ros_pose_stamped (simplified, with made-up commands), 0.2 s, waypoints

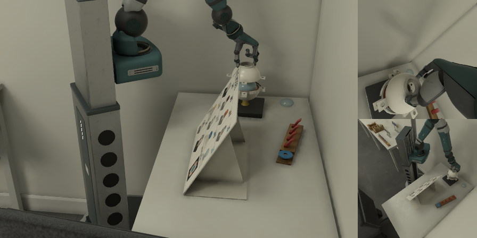R 500 -63 201, -1 -3 -100, 99 -13 0, 35, tips 15 12 124, 16 79 125, 6 45 63. Base. Camera -426 -1558 887, 34 81 -47, 92 -40 -2
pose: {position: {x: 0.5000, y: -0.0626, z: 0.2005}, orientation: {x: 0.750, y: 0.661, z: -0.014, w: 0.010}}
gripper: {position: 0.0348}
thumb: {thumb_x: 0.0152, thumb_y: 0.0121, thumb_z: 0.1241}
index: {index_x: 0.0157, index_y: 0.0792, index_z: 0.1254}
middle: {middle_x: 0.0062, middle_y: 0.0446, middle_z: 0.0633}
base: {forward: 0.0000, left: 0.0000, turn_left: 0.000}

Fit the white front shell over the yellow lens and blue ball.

pose: {position: {x: 0.4998, y: -0.0611, z: 0.1985}, orientation: {x: 0.751, y: 0.660, z: -0.013, w: 0.008}}
gripper: {position: 0.0194}
thumb: {thumb_x: 0.0152, thumb_y: 0.0252, thumb_z: 0.1227}
index: {index_x: 0.0168, index_y: 0.0646, index_z: 0.1234}
middle: {middle_x: 0.0062, middle_y: 0.0447, middle_z: 0.0632}
base: {forward: 0.0001, left: 0.0000, turn_left: 0.000}
